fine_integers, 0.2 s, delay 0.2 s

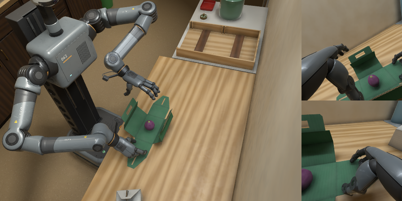R 564 -164 773, 14 56 -82, 93 -35 -8, 42, tips 17 7 122, 27 89 123, 6 44 75, -13 40 67. L 495 1 946, 27 -14 -95, -96 -15 -25, 96, tips 17 37 106, 32 -130 107, 6 -131 108, -20 -131 104. Base. Camera 1004 -581 1859, -39 50 -78, 85 52 -9
56383,-16372,77333,-22057,-14950,-6281,4235,1734,736,12212,2742,8850,12282,560,4392,7535,-1312,4046,6710,49455,59,94555,-22811,20001,-4596,9600,1697,3664,10639,3179,-12966,10671,560,-13096,10767,-2049,-13063,10396,0,0,0

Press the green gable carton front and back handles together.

56445,-16559,76204,-22212,-15093,-6306,2740,1214,1395,12181,2732,8819,12211,560,4379,7575,-1314,4055,6710,49220,27,90666,-21859,19545,-5549,9600,1718,3682,10665,3221,-12982,10658,560,-13042,10822,-2060,-13111,10349,1,0,-1
